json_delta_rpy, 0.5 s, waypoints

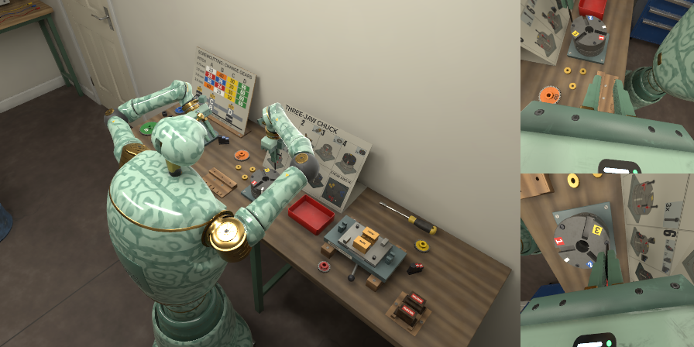R 531 6 163, 0 0 -100, 100 7 0, 5. L 397 230 231, 0 -71 -70, -100 0 0, 22. Base. Camera -298 -771 1212, 49 51 -71, 70 -72 -3

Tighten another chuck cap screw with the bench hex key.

{"right": {"position": {"x": -0.7, "y": -0.7, "z": 2.7}, "rotation": {"roll": 0.0, "pitch": 0.2, "yaw": 67.0}, "grip": 0.00}, "left": {"position": {"x": 0.0, "y": 0.1, "z": -0.2}}, "base": {"forward": 0.0, "left": -0.1, "turn_left": 0.0}}
